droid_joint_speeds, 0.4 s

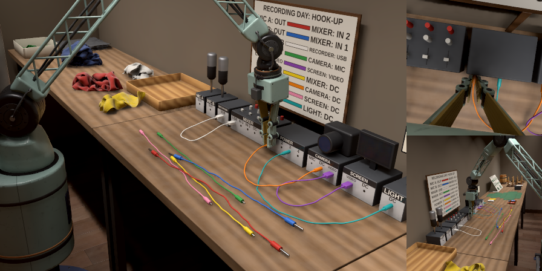R joints 12 37 100 4 37 -27, 827 -151 55, 11 2 -99, 22 -98 0, 10. Torso joints 21. Base. Camera 105 -1404 686, 33 86 -40, 94 -35 1

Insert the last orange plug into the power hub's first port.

[0.00, 0.01, -0.01, 0.00, 0.02, 0.00, 0.87, 0.000, 0.000, 0.000, 0.000]
